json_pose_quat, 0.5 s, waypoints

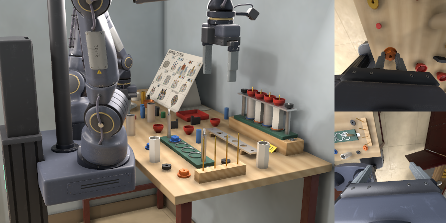R 294 -422 367, 0 0 -100, 0 -100 0, 110. L 282 339 71, 1 0 -100, 97 -23 1, 28. Base. Camera -245 -1334 549, 39 89 -26, 92 -40 0
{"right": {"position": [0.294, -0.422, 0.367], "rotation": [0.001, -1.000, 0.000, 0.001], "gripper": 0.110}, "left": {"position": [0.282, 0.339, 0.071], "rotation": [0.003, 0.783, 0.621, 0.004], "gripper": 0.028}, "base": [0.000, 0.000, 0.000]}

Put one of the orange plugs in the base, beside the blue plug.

{"right": {"position": [0.293, -0.421, 0.367], "rotation": [0.001, -1.000, 0.000, 0.000]}, "left": {"position": [0.312, 0.256, 0.133], "rotation": [0.000, 0.805, 0.593, 0.002], "gripper": 0.000}}
